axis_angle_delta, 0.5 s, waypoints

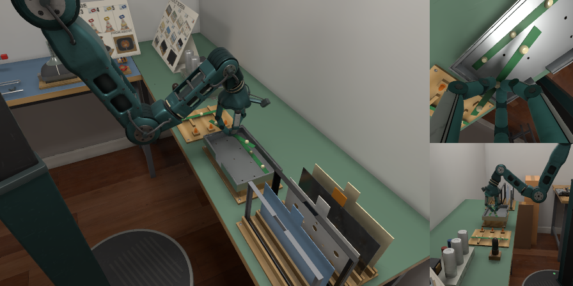R 427 -148 93, -14 2 -99, -99 2 14, 5, tips 0 -19 152, 6 3 152, -6 4 151. Base. Camera -116 -620 643, 54 54 -64, 70 -71 -1

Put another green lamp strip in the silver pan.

position: -2.5 -6.2 -1.8; rotation: -0.01 0.02 -1.00 16.3; gripper: 0.1; thumb: 0.0 1.0 -0.5; index: -1.2 -0.7 -0.7; middle: 1.2 -0.7 -0.8
